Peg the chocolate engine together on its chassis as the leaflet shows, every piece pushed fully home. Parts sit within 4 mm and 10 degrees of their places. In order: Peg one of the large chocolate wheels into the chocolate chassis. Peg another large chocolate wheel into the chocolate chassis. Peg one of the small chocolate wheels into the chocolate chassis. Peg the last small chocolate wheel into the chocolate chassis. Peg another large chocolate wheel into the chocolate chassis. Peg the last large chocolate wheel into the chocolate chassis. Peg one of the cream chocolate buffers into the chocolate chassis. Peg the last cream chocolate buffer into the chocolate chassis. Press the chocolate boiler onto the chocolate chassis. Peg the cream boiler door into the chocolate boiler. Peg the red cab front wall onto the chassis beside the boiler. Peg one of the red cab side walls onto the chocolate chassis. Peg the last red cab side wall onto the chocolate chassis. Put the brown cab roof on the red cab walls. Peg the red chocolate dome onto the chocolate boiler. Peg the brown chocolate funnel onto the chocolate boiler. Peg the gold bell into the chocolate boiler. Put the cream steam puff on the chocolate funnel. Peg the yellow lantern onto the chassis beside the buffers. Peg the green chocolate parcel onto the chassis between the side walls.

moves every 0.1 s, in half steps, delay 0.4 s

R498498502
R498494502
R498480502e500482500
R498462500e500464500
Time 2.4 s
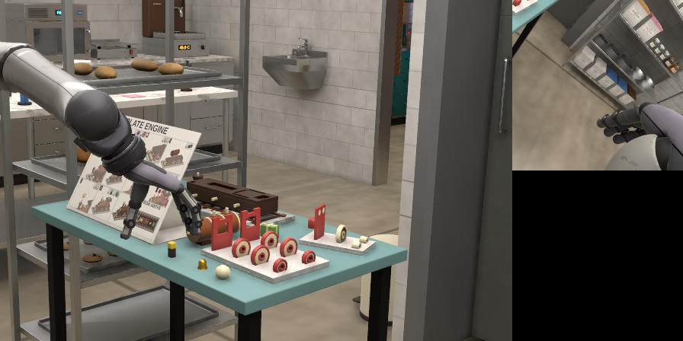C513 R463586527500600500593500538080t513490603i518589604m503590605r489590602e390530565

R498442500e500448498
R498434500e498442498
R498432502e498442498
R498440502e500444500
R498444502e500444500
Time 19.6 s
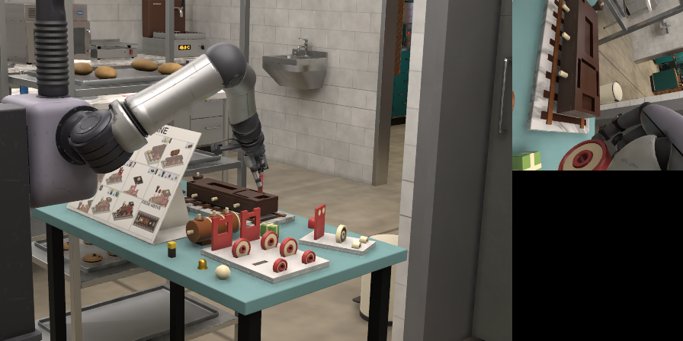C513 R501616737530595504485501599029t513510604i512566605m505538553r492536546e485540644

R435596562502434502500
R465610536502452502500
R487600517502472500500
R497580507
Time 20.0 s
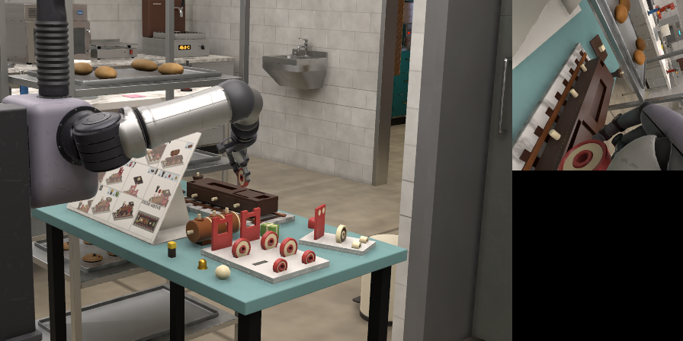C513 R488620754525595516446500584029t513510604i512566605m505538553r492536546e486560657

R500552502
hold
hold
hold
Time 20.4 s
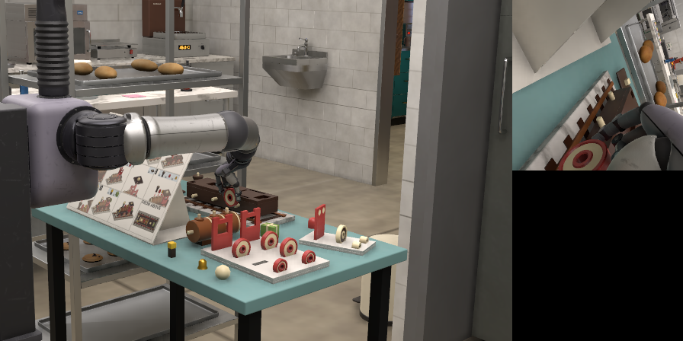C513 R485636759521595521430499571029t513510604i512566605m505538553r492536546e483575664

hold
Rt500513498
hold
hold
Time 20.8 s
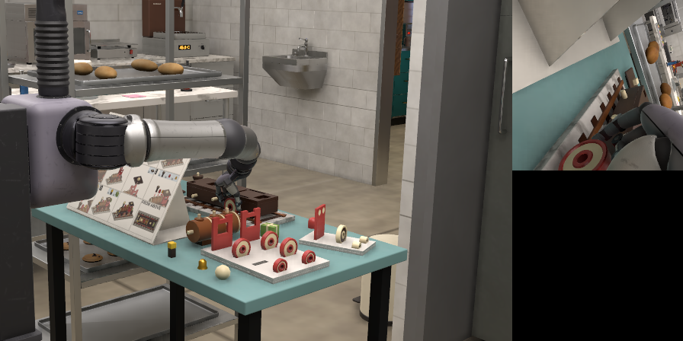C513 R485640759521595522429499571029t513510604i512566605m505538553r492536546e483577664

R498498498
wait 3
R498498502
R501498504502500500500
R501498506
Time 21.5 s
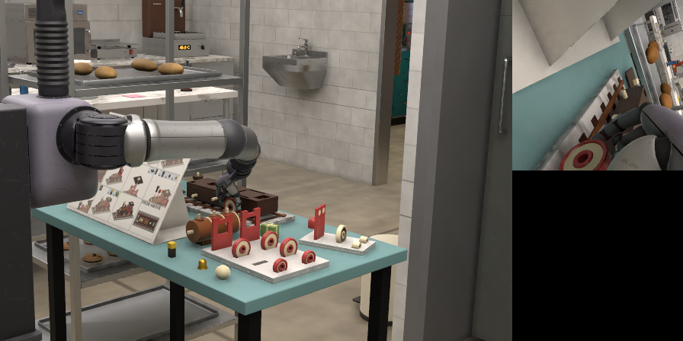C513 R485640759521595522429499571028t512511604i512566605m505538553r492536546e483577664

R506498507
R506498509
R506498507
hold
hold
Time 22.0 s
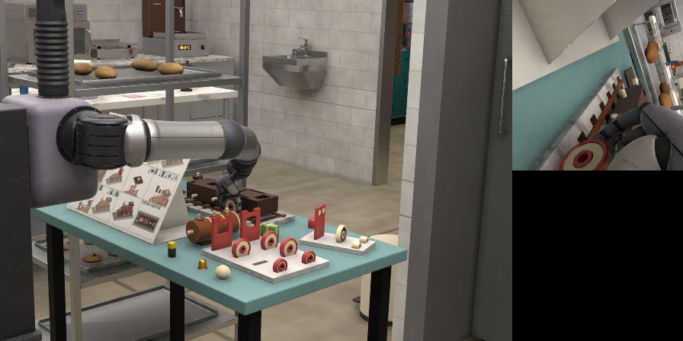C513 R485640760521595523429499571028t512511604i512566605m505538553r492536546e482578665

hold
hold
R501498504
R506498509
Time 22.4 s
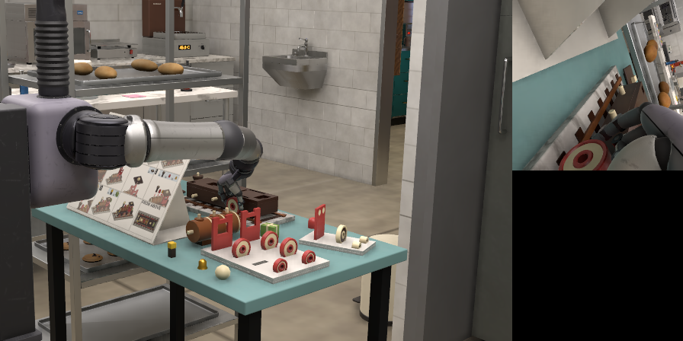C513 R486639761521595523429499571028t512511604i512566605m505538553r492536546e481578666

R511498514
R513498516
hold
Rt500509499i501491499
R500498502t500503500i500497500
Rt500499500i500501500
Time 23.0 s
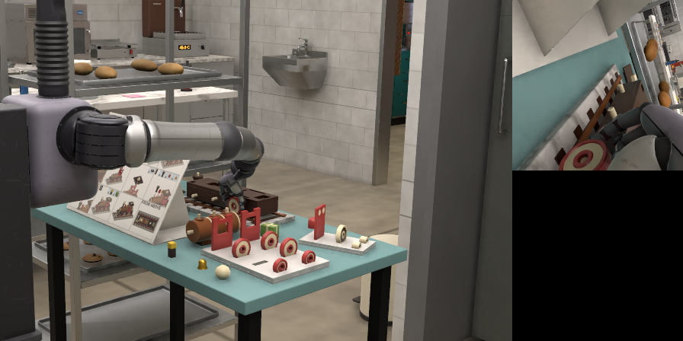C513 R488640762521595523429499571028t512511604i512566605m505538553r492536546e479579668

R498498500t500498500i500502500
R498500498t500497500i500503500
Rt499496500i499504500
Rt500495500i500507500m500499504r500499504
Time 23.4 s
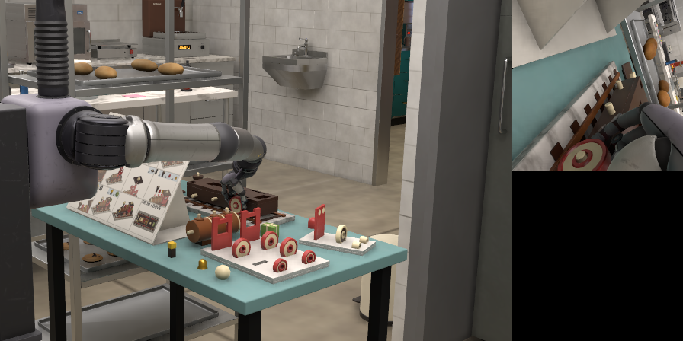C513 R488639763521595523429499571030t513509604i513567605m505538553r492536546e478580669

Rt500497500m500500505r500498506
Ri500504500m500500505r500498507
Ri500501500m500500505
Rm500499504r500500503
